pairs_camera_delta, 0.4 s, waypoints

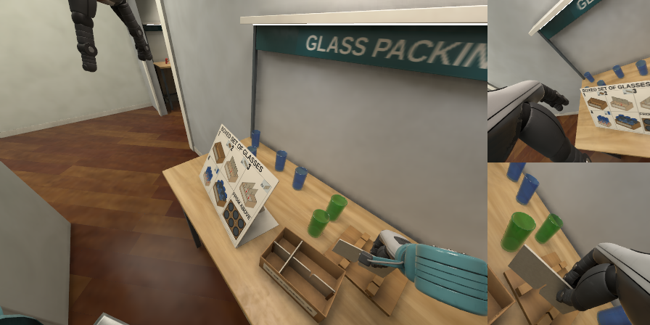R 337 251 442, 2 78 63, 53 -54 65, 0, tips 15 40 124, 20 53 126, 4 53 125. L -215 -184 301, 0 78 62, -28 60 -75, 96, tips 15 12 123, 21 -106 124, 4 -106 125. Base. Camera 618, 0 -78 -62

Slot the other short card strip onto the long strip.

R: position x=-41 y=-8 z=-1 rotation rx=+0.3 ry=-20.9 rz=-18.3 thumb thumb_x=+1 thumb_y=+13 thumb_z=-5 index index_x=+0 index_y=-10 index_z=-4 middle middle_x=+0 middle_y=-5 middle_z=-2 | L: position x=+0 y=+0 z=+0
